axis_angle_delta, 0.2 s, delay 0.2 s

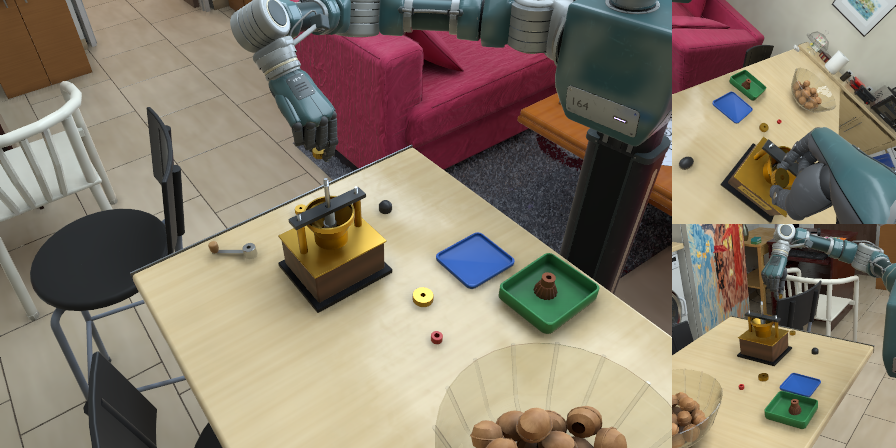R 526 -248 213, -1 0 -100, 4 100 0, 9, tips 15 30 124, 16 64 125, 7 45 63, -10 43 55, -22 42 51. Camera 1013 424 796, -45 -59 -67, -76 65 -7

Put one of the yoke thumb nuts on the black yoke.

position: 7.6 4.5 1.5; rotation: -0.03 0.02 1.00 5.5; gripper: 0.0; thumb: 0.1 0.9 -0.2; index: 0.2 -0.9 -0.2; middle: 0.0 0.0 0.0; ring: 0.0 -0.1 0.0; little: 0.0 0.0 0.0
